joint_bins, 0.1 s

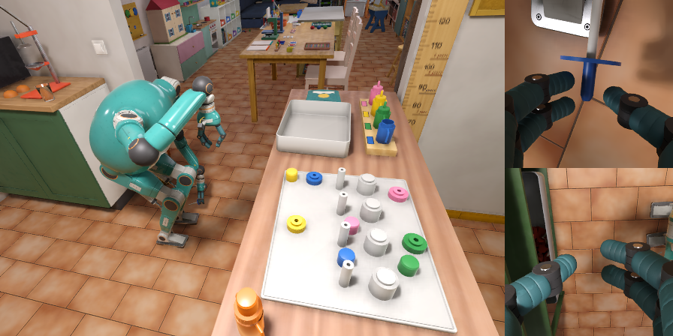R joints 114 81 -43 109 -73 115 63, 478 -262 899, 0 0 -100, -100 6 0, 19, tips 0 -19 145, 12 17 146, -12 18 146. L joints 22 10 -13 44 -133 29 80, 151 180 117, 1 -33 -95, -20 93 -32, 22, tips 0 20 145, 12 -19 146, -12 -19 146. Torso joints 246. Base. Camera 811 -1145 1475, -16 78 -61, 99 15 -6

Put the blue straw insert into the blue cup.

128 128 128 128 128 128 128 38 128 128 128 128 128 128 128 128 128 126 128 131 128 133 126 128 45 128 128 128 128 128 128 128 128 128 128 128 128 128
